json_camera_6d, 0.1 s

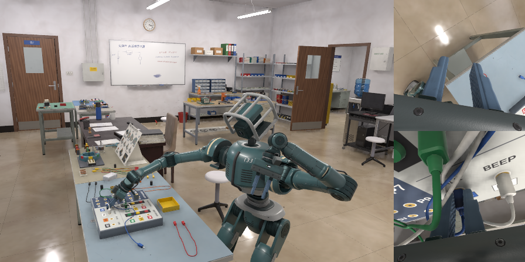R -479 409 1606, -65 76 6, 18 23 -96, 12. L 226 231 1082, -36 93 -7, -91 -34 24, 30. Base. Camera 846, 2 -97 -23
{"right": {"position": [-0.479, 0.409, 1.606], "rotation": [0.740, 0.609, 0.284, 0.180, 0.229, -0.957], "gripper": 0.012}, "left": {"position": [0.226, 0.231, 1.082], "rotation": [-0.197, -0.149, -0.969, -0.911, -0.336, 0.237], "gripper": 0.030}, "base": [0.000, 0.000, 0.000]}

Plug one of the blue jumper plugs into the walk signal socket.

{"right": {"position": [-0.479, 0.414, 1.606], "rotation": [0.756, 0.591, 0.283, 0.182, 0.225, -0.957], "gripper": 0.000}, "left": {"position": [0.224, 0.231, 1.082], "rotation": [-0.198, -0.148, -0.969, -0.912, -0.334, 0.238], "gripper": 0.030}, "base": [0.000, 0.000, 0.000]}
